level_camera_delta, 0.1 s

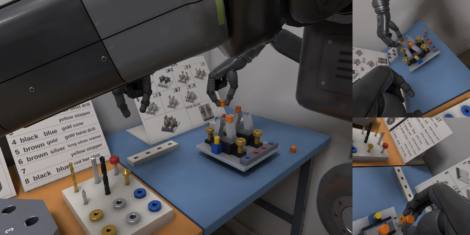R 127 233 730, 1 100 -1, -98 1 19, 9, tips 16 34 124, 24 58 125, 6 57 125, -10 43 56, -22 41 51. L -98 175 523, 0 100 0, -73 0 -68, 14, tips 15 -26 124, 15 -67 126, 6 -43 74, -10 -40 66, -21 -39 59. Base. Camera 425, -2 36 93, 100 4 0

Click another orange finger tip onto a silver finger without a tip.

R497521499500499501491t500519493i499490497m500489495r500500500l500500500 L501500500t500501500i499501500m500500500r500500500l501501499 B500500500
